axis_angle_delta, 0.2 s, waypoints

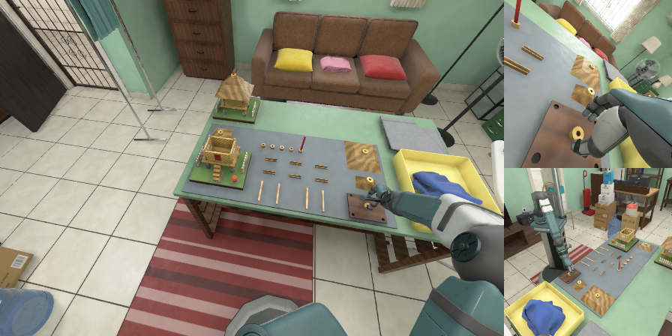R 534 424 71, 0 0 -100, 77 64 0, 45, tips 15 17 124, 24 77 125, 6 77 125. Base. Head 72 54. Camera -36 242 803, 18 55 -81, 95 -32 0

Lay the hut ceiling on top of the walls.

position: 0.5 -0.4 -1.3; rotation: -0.15 -0.28 -0.95 0.4; gripper: 4.6; thumb: 0.0 0.0 0.0; index: 0.0 0.0 0.0; middle: 0.0 0.0 0.0
base: 0.0 0.0 0.0
